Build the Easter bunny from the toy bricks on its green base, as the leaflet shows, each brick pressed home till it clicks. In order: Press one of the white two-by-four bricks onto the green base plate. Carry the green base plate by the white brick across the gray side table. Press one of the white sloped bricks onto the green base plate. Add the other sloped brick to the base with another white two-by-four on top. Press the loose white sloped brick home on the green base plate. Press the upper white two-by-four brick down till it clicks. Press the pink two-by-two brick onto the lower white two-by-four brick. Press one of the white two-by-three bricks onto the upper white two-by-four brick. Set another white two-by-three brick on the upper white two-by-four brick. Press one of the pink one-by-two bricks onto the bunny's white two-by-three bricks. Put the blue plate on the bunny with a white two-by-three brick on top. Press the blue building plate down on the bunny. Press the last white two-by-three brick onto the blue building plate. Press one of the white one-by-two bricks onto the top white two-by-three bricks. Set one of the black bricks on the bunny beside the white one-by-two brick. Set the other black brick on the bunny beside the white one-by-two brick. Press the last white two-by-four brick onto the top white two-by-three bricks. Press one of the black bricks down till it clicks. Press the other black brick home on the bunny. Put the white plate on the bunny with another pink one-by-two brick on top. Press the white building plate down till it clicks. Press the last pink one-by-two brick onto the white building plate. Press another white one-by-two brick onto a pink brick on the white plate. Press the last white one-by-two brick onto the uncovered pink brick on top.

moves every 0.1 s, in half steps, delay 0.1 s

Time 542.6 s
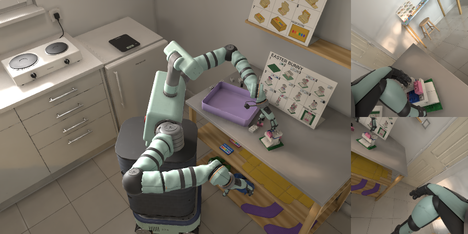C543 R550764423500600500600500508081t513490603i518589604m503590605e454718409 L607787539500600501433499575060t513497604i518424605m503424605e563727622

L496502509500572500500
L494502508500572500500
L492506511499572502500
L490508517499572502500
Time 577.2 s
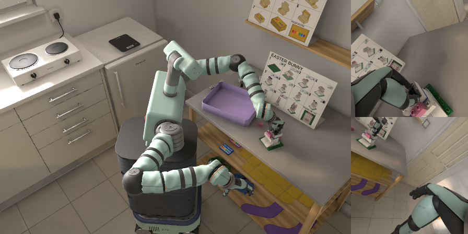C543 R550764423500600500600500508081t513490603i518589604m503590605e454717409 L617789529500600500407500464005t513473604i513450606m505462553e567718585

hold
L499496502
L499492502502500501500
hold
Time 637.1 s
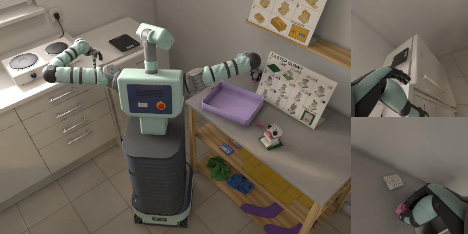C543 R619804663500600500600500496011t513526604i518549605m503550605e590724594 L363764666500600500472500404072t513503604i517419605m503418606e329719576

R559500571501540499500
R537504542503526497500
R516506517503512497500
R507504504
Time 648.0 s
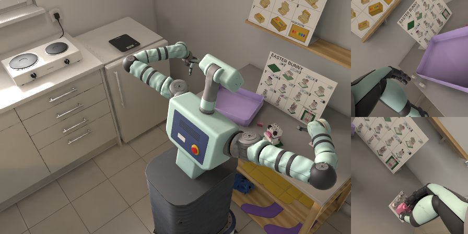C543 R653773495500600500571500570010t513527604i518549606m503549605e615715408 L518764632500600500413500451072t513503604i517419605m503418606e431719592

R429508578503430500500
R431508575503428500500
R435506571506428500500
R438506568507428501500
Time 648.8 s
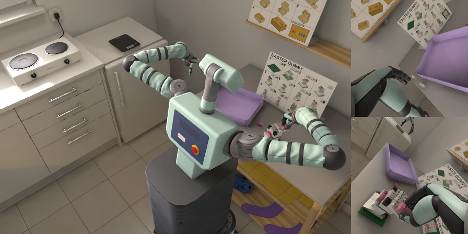C543 R625777527500600504474496597010t513527604i518549606m503549605e633719432 L518764632500600500413500451072t513503604i517419605m503418606e431719592

R485512511502484501500
hold
R498498499503500500500
hold
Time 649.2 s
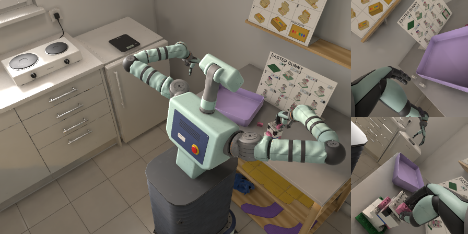C543 R622780531498600505459495591010t513527604i518549606m503549605e636722438 L518764633500600500413500451072t513503604i517419605m503418606e430719592

R498498499500500500500
hold
hold
R502502494
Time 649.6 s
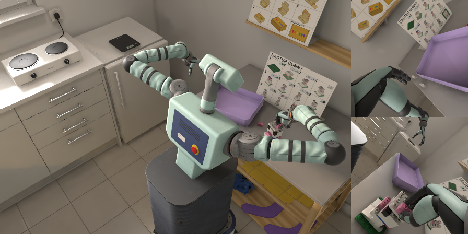C543 R622780532498600506459494591010t513527604i518549606m503549605e636722438 L518764633500600500413500451072t513503604i517419605m503418606e431719592

R504506493502498501500
R504508495
R503508497
hold
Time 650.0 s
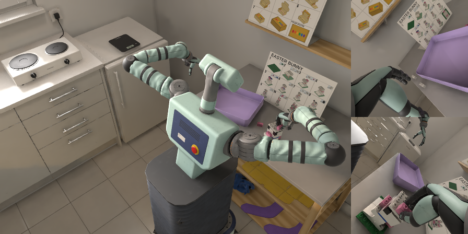C543 R622782531498600506458493591010t513527604i518549606m503549605e636723437 L518764632500600500413500451072t513503604i517419605m503418606e430719592

hold
hold
R497498497
hold
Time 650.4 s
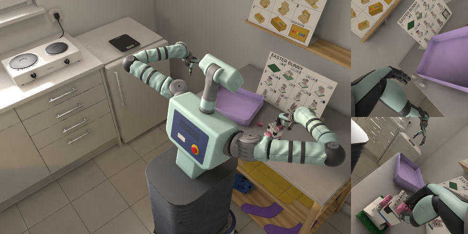C543 R622783531498600506458493591010t513527604i518549605m503549605e636723437 L518764633500600500413500451072t513503604i517419605m503418606e431719592

hold
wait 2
R498498496
hold
hold
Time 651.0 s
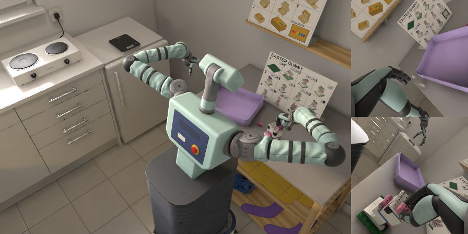C543 R622783531498600506458493591010t513527604i518549605m503549605e636723437 L518764633500600500413500451072t513503604i517419605m503418606e431719592

hold
R500504497t502529486i498479490m501491496
R500510497t502530485i498478489
R500512497
R497514497t503530485
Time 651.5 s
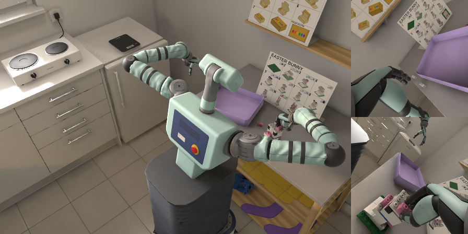C543 R622783531498600507458493591009t513527604i519549605m504549605e636724437 L518764633500600500413500451072t513503604i517419605m503418606e431719592

hold
Ri498480490
R498504499
R498498499
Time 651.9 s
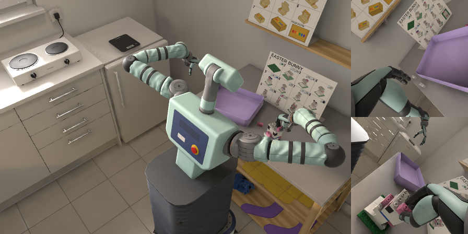C543 R622784531498600507458493591009t513526604i518548605m504548604e637724437 L518764632500600500413500451072t513503604i517419605m503418606e431719592

hold
Rt504532485i500479490
hold
hold
R500496497
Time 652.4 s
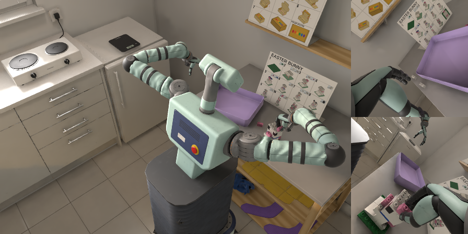C543 R622784530498600506458493591010t512526604i517548605m504548604e637724437 L518764632500600500413500451072t513503604i517419605m503418606e431719592

R498492496
R497492497
hold
hold
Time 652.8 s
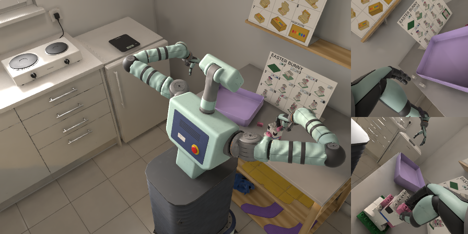C543 R622783530498600506458493591010t512527604i517549605m504549605e636724436 L518764633500600500413500451072t513503604i517419605m503418606e431719592

R500496497
R500496497498500499500
R497494500490500494500
R496494502481500492500
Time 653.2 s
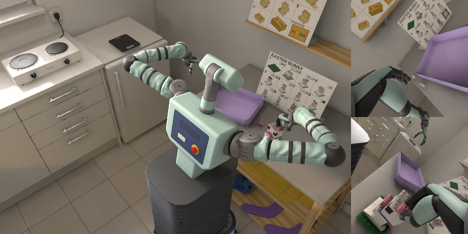C543 R622783530499600505458495591010t512527604i517549605m504549605e636724437 L518764632500600500413500451072t513503604i517419605m503418606e430719592

R499496502484502491500
R499498502490502494500
hold
hold
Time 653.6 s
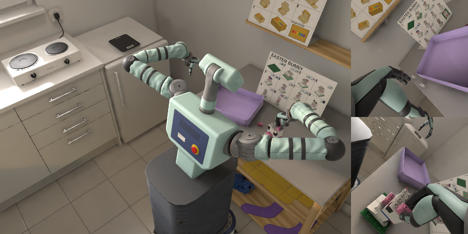C543 R622783531504600494459507591009t512527604i517549605m504549605e637721442 L518764633500600500413500451072t513503604i517419605m503418606e431719592

R501498496500498500500
R501496496
R501496496500498500500
hold
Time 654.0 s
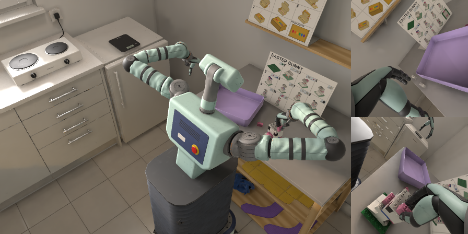C543 R622783530504600494458507590009t512527604i517549605m504549605e637721442 L518764633500600500413500451072t513503604i517419605m503418606e430719592

R500498494
R500500497
R500500497
hold
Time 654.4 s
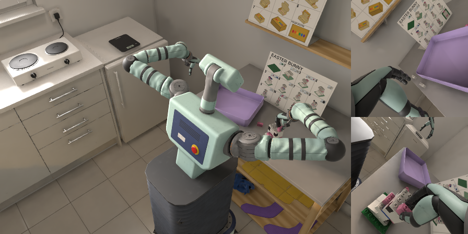C543 R622783530503600494458507590009t512527604i517549605m504549605e637721441 L518764632500600500413500451072t513503604i517419605m503418606e430719592

hold
hold
R500496500500498500500
R501496498
hold
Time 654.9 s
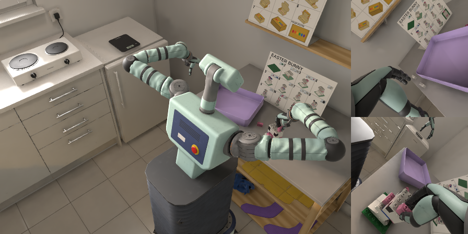C543 R623783530503600494457507590009t512527604i517549605m504549605e637722441 L518764633500600500413500451072t513503604i517419605m503418606e430719592

hold
Rt505531485i499478489m500491496
hold
R498498499
Ri498480490
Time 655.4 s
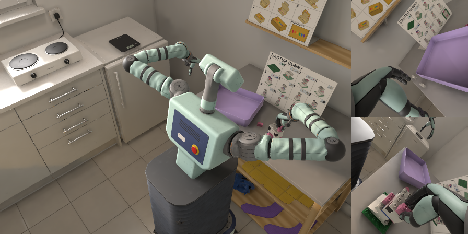C543 R623783530503600494457507590010t513527604i519548605m503549605e637722441 L518764633500600500413500451072t513503604i517419605m503418606e430719592

R498500499
hold
Ri499479489
hold
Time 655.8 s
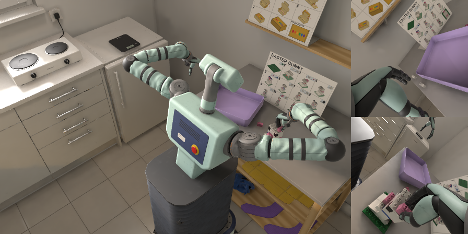C543 R623784530503600494457507590009t513527604i517548605m503549605e638722442 L518764633500600500413500451072t513503604i517419605m503418606e430719592

hold
R500498497
hold
R500500497
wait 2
R500504497
R500510497
R500514497
R500518497
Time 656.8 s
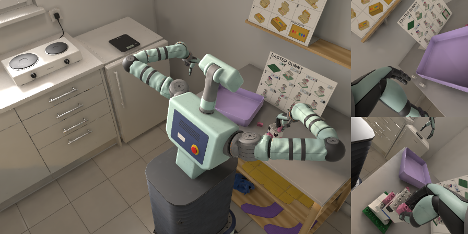C543 R623784530504600494457507590009t513526604i517548605m503548604e638722441 L518764632500600500413500451072t513503604i517419605m503418606e431719592

Rt505532484i499480490m500493497
Rt504533484i499481491m501492496
R500510497
R500504497
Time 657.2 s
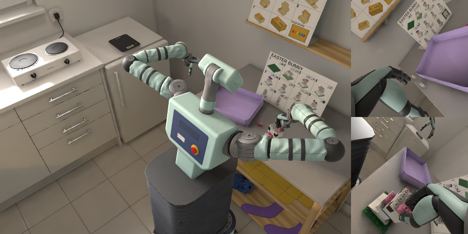C543 R623785530504600494457507590009t512525604i518547604m503547603e638722442 L518764632500600500413500451072t513503604i517419605m503418606e431719592

R500504497500498500500
hold
hold
R500504497t503526490i499485494m500494498
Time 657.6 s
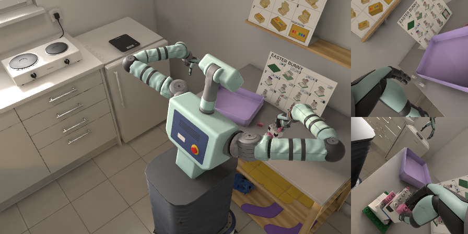C543 R623784530504600494456507590009t513525604i518547604m504547603e638722442 L518764632500600500413500451072t513503604i517419605m503418606e431719592

R498502496500502500500t501509497i500495498m500498499
R498502496500500500500t500499500i499500500m500501500
Rt499499500i498501500
Rt500499500i499502500m500502500
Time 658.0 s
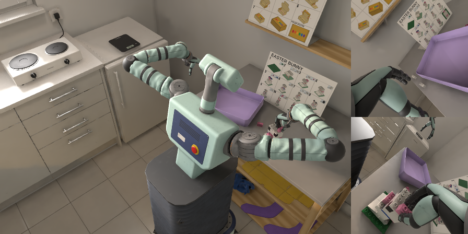C543 R623784530504600494456507590013t513523605i519547605m504548604e638722441 L518764633500600500413500451072t513503604i517419605m503418606e431719592

R500496497t500499500i500503500m500503500
R500466497t500496499i500508500m500506500
R498438496t500492499i500514500m500510501e491470492
R491452492506504505500t500495500i500511501m499509502
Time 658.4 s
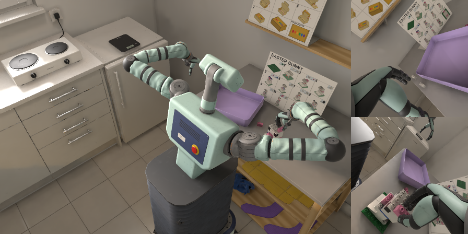C543 R623780530504600494456507590021t513520604i518553604m504553604e637721441 L518764633500600500413500451072t513503604i517419605m503418606e431719592

R485482490512506508500t500498500m499506501
R491496492509504505500m499503500
R498504496t500501500m500502500
R500532497
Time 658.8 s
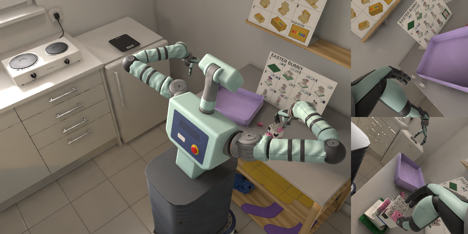C543 R621776528500600500459500591033t513516604i518562605m503561605e635719437 L518764632500600500413500451072t513503604i517419605m503418606e430719592

R498558499
R498560499
R500548497
R500540494
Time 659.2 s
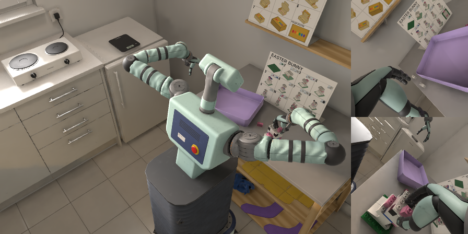C543 R621785529500600501459499591031t513517604i518561605m504560604e637723438 L518764633500600500413500451072t513503604i517419605m503418606e431719592

R502544494i499501501
R504544493m500504502
R506500500500500500500i500505503m501506503
Ri500506503m501508503
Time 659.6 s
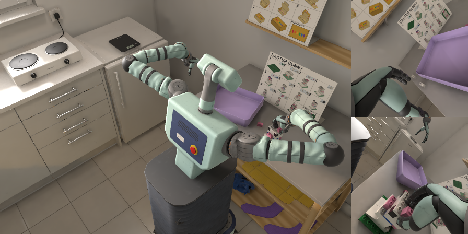C543 R620786529499600504460496591029t513517604i517559603m503558603e637724438 L518764632500600500413500451072t513503604i517419605m503418606e431719592

Ri500505502m501506502
Rm500504501
hold
R498500499
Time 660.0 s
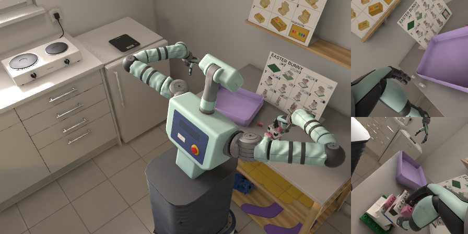C543 R621786530499600504460496591033t513517604i518562606m503563606e637724437 L518764632500600500413500451072t513503604i517419605m503418606e431719592

R498490499i500503500
R498478499
R498464499i500501499m500499499
R497462497i500498499m500498499
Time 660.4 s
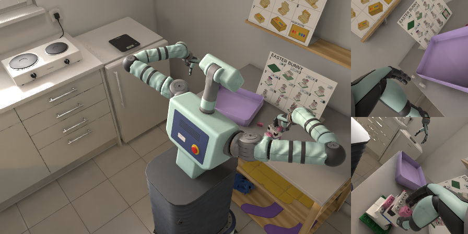C543 R621783530499600503460497591036t513517604i518565606m504565606e636723437 L518764633500600500413500451072t513503604i517419605m503418606e431719592

R498466496
R500474497m500499500
R500486500
hold
